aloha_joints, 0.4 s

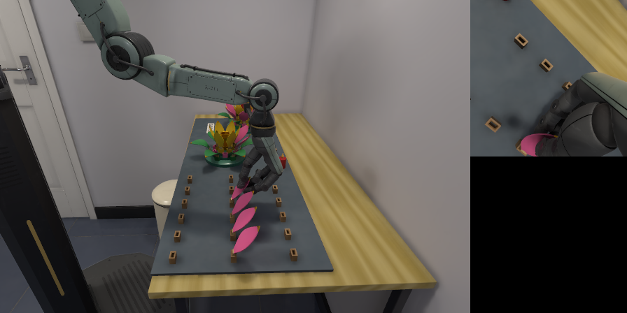R joints 48 18 65 -5 -81 -15, 374 -349 80, -54 27 -80, 65 -47 -60, 0, tips 19 46 149, 31 63 151, 8 64 151, -13 49 80. Torso joints 840. Base. Camera -52 -815 509, 56 68 -47, 77 -64 0
[0.844, 0.312, 1.131, -0.079, -1.420, -0.261, 0.00, 0.019, 0.046, 0.149, 0.031, 0.063, 0.151, 0.008, 0.064, 0.151, -0.013, 0.049, 0.080, 0.840, 0.000, 0.000, 0.000]

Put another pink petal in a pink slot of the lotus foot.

[0.820, 0.282, 1.294, -0.078, -1.548, -0.281, 0.00, 0.020, 0.054, 0.146, 0.030, 0.058, 0.148, 0.007, 0.060, 0.148, -0.013, 0.049, 0.076, 0.840, 0.000, 0.000, 0.000]
